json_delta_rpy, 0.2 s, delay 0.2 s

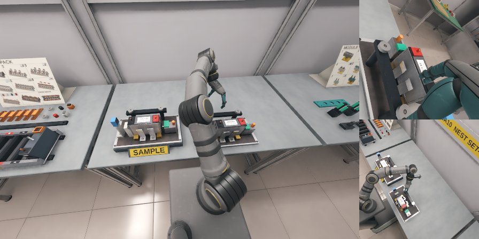R 459 -86 187, -2 2 -100, -84 -55 1, 81, tips 13 -11 103, 17 89 104, 4 89 106. Base. Head -6 53. Camera 14 152 633, 60 -6 -80, -10 -100 0

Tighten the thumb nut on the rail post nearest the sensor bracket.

{"arm": {"position": {"x": 8.2, "y": -6.6, "z": 8.3}, "rotation": {"roll": -0.1, "pitch": 0.0, "yaw": 8.0}}}
